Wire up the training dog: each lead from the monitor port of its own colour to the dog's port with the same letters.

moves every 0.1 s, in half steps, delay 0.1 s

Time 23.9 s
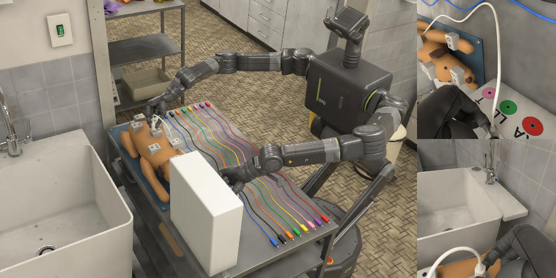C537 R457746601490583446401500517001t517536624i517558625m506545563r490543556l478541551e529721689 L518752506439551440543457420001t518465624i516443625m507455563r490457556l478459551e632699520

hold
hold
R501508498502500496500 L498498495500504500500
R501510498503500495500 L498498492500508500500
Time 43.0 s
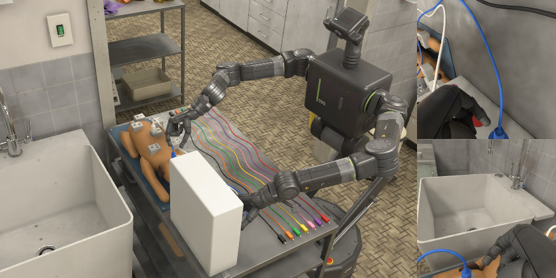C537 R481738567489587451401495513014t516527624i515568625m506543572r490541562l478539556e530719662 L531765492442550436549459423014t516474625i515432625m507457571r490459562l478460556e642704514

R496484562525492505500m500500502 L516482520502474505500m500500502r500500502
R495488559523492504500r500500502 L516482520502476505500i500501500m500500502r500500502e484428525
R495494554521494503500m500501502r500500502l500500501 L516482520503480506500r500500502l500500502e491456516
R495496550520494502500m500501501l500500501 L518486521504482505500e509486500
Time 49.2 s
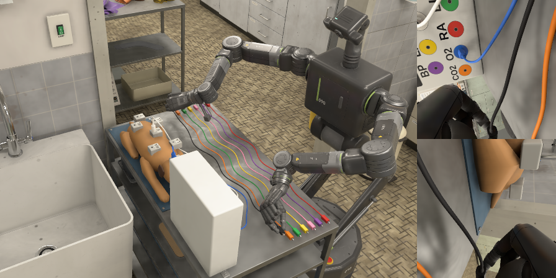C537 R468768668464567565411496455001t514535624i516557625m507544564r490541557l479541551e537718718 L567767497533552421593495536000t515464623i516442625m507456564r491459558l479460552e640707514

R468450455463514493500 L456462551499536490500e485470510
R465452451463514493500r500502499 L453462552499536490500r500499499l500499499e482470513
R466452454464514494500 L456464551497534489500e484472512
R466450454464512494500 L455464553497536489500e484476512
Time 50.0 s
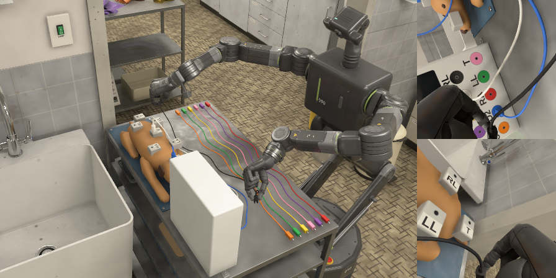C537 R453750648481594527403487477001t514535624i516557625m507545563r490543556l478542551e532714704 L547752517497546411597480487001t515464623i516442625m507455563r490458556l478458551e635696519

R466454454464514494500 L454462550497536489500
R466454454463512496500 L455462548499536490500
R468456455462512495500 L454470539499536490500e486476517
R468454455462514495500 L448480524499536490500
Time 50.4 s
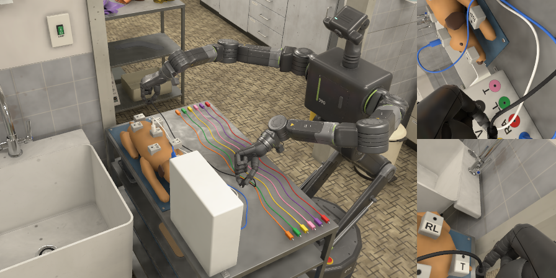C537 R446742638487599503401488490001t514535624i516557625m507545563r490543556l478542551e529712695 L536745527478545414589473463001t515464623i516442625m507455563r490458556l478458551e632691522

R469462453463514493500 L449494506497536489500
R470476451464514494500 L454506488497536489500
R478496456464514494500 L463518473499536490500
R486516463463514496500 L471522466499536490500
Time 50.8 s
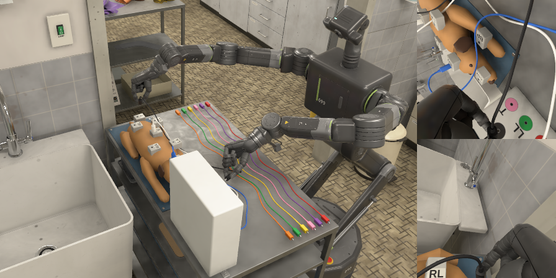C537 R439736627491597479400492503001t514535624i516557625m507545563r490543556l478542551e528711685 L525745528461546420575465443001t515464623i516442625m507455563r490458556l478458551e630691523

R492532473462514495500 L475522463499536490500
R496538477463512493500 L475522466496536491500
R500534484469512494500 L478518470498532492500
R501528485474510497500 L483516473497526494500e487518502
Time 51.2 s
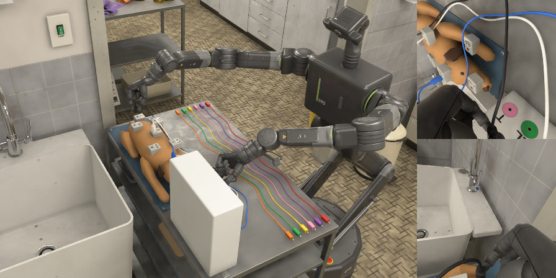C537 R437743621493589455401498513001t514535624i516557625m507545563r490543556l478542551e528717686 L518751522445548431556460427001t515464623i516442625m507455563r490458556l478458551e629693523

R503516490483506498500 L489508483497518496500e492514502
Le496506503
R503496499497500501500
R504498500
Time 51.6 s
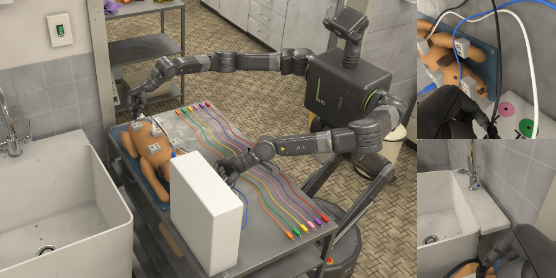C537 R437745619492584446401501517001t514535624i516557625m507545563r490543556l478542551e528719687 L515752519440549437547458423001t515464623i516442625m507455563r490458556l478458551e629694523

hold
L503498499t506470486r500499500
R503498495t506533484 L499500497501500498500
R502500488 L495500497504502497500
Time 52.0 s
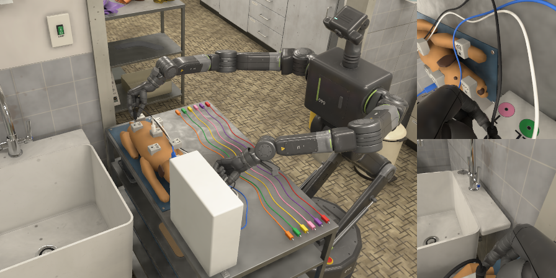C537 R437746619492584446401501517001t514535624i516557625m507545563r490543556l478542551e528719687 L516752519440549437547458423001t516464624i516442625m507455563r490457556l478458551e628695523

R502502480498500499500 L491500495504502497500
R501502478 L490498492502500496500
R502506483498500499500 L492498493
R502508492 L492496493
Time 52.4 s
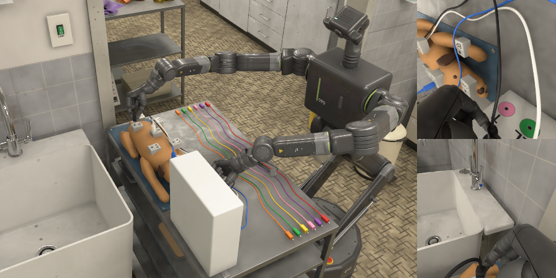C537 R436747615492584446401502517001t515535624i516557626m507545563r490543556l478542551e528719684 L513753518441552438546458422001t517464624i516442625m507455563r490457556l478458551e626698524

R503512499 L496496495500502500500
R503510499 L495496493500504500500
R503510499501500503500
R505508498501500507500 L499498493500502500500t501470486
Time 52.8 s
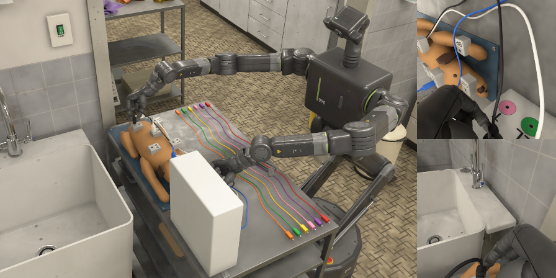C537 R436749615492583445401502517001t515535624i516557626m507545563r490543556l478542551e528720684 L512753517440552439544458421000t519464624i516442625m507455563r490457556l478458551e625700525

hold
hold
hold
R502506496504500497500 L498498492502502496500
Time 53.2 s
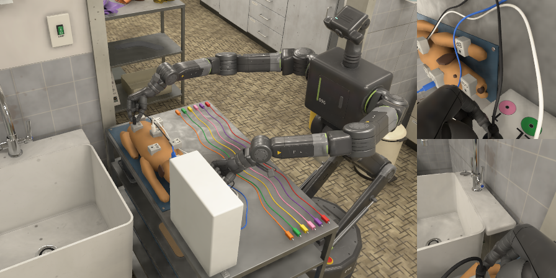C537 R437749615489583445401499517001t515535624i516557626m507545563r490543556l478542551e528721685 L512753517440552440543458420000t519464624i516442625m507455563r490457556l478458551e625700525

R502508496506500497500 L497496489504506493500t500470486
R503516495508500498500 L493494487505510491500
R505526496509500500500 L491496484504510493500
R505534496508500502500 L487498482503510495500
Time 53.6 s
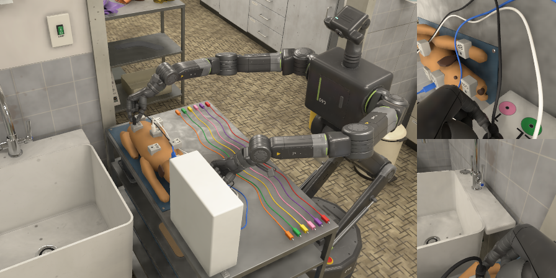C537 R437750614490585448401499517001t516535624i516557626m507545563r490543556l478542551e528721683 L512752517440557444537458417000t519464624i516442625m507455563r490457556l478458551e623703526

R504538497511500501500 L485500482501510498500t499471486
R502534492514500499500 L486502483498508504500t500470485
R501534489517500498500 L489506483496508507500
R502534492508500502500 L488504480499508502500
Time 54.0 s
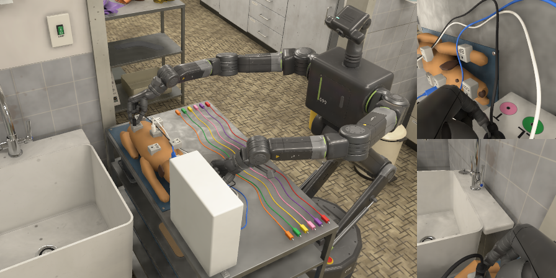C537 R437752615487587453402495517000t517537624i516559626m507545563r490543556l478542551e528721681 L511752516436558449531459414000t520463623i516441625m507455563r490457556l478458551e622706526

R505536496496500507500 L486500481505506491500
R503536499488500500500 L486496488507494488500
R499534502489498492500 L488496493503486490500t499473487
R496532498499500486500 L489500492496486503500
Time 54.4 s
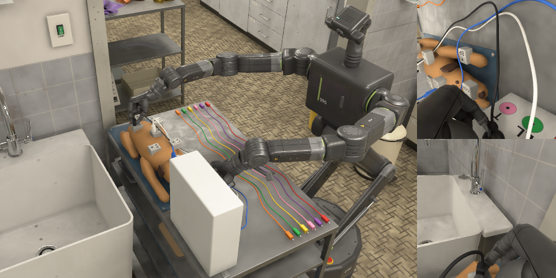C537 R437752615484584448402492517000t518537623i516559626m507545563r490543556l478542551e529723686 L511752516439563451528460413000t520462623i516440625m507455563r490457556l478458551e618706529

R497530494510500485500 L491502491494492511500
R498528492511500492500 L496502491494498511500
R499524493 L498502492
R500516496502500496500 L500502496498496504500e508486493
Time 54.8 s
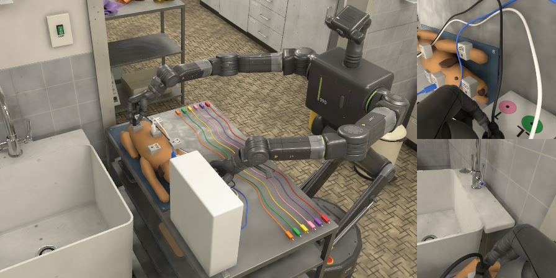C537 R437752615488586450401496517000t518537623i516559626m507545563r490543556l478542551e528721683 L511752516439559447533459415000t520462623i516441625m507455563r490457556l478458551e621706527

R499506497498500495500 L503502499498492504500
R499494497497500494500 L508502502498492504500
R499486497 L511500504499494502500
R501488498499502497500 L508500502
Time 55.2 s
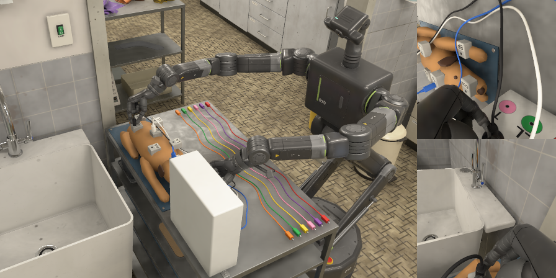C537 R437751615491585449401500516000t517536624i516558626m507545563r490543556l478542551e528721683 L511752516439557444537458417000t519463623i516441625m507455563r490457556l478458551e624702525

R504492497 L504498500t501471486
R504494497
hold
hold
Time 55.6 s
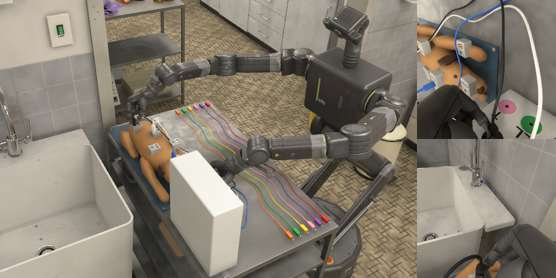C537 R436751615491585449402501517001t517536624i516558626m507545563r490543556l478542551e528720683 L511752516440557444538459417000t518463623i516441625m507455563r490457556l478458551e624702525

Rt501517494i503482493 L503498499t501485494i503517494
R504496497t500499500i500499500 Lt501500500i500501500
R503496499i500501500 Lt500501500i500499500
R503496499t500499500i500501500 Lt500501500i500499500
R503494499t500499499i500502499 L504498500t500501500i500499500
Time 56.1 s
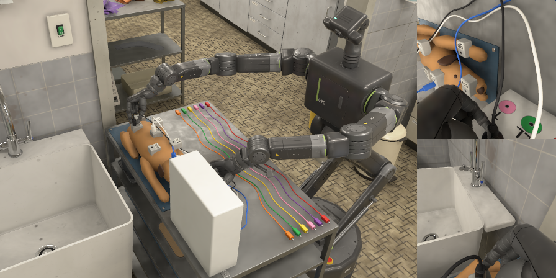C537 R436751614491585449402500517004t517534624i515560626m507545563r490543556l478542551e528720683 L511752516440557444538458417003t519465624i515439626m507455563r490457556l478458551e623702525

R504492502t500498500 L505496503t500502500i500498500
R505486507t500492500i499508499m500498503r500498504l500498502 L511490506t498508500i499494499m500501504r500502503l500501503
R507478513t499492501i499507500m500499504r500499503l500499503 L516484513t497508500i499494499r500503504
R507464520506496501500t499495500i500505500m500499508r500498507l501498506 L525476521499492502500i499496500m500501508r500502506l501502506
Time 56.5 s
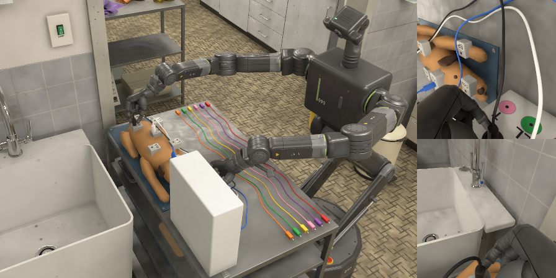C537 R437750615491585449401500517010t516529624i515565625m507544564r490542558l478541552e528720684 L512751517440557444538458417009t518470624i515435625m507456565r490458558l478459552e625700525

R507456524515494501500t499499500i500501500m500501505r500500504 L532470529500484504500t498502501i500499501m500500505l500501503
R513452530525490505500m500500503r500500504l500500503e497482496 L539462537501474507500m500500504e521422507
R522456535533488507500m500500502r500500502l500500502e500470513 L543462542501466510500m499500502r500500502l500500502e520412518
R532464545536488506500r500500502l500500502 L549460543503462511500m499500502r500500502e521428516
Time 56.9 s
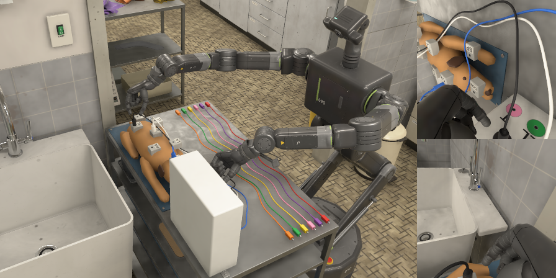C537 R438742621492591459401497512015t515526624i515568625m507544570r490542563l478540557e528715687 L518745523446555436550459423014t515474625i515432626m507456571r490460562l478460556e630686525

R541474554537488507500t500502500i500497500m499500504r500499503l501499502 L558466541503460511500t500499500i500502500m500500503r500500503l501501503e524454506
R547482555537486507500t500504499i501496499r500499502 L564480517502460513500t500494498i501507498m500500502
R549488556537486507500t501514496i502486496m500500499r500499499l500500499 L567500494502462513500t500498499i500503499m500500502
R549498556537486507500t500501500i500498500m500500501r500499500l500500501 L569518474502462513500t500499500i500501500
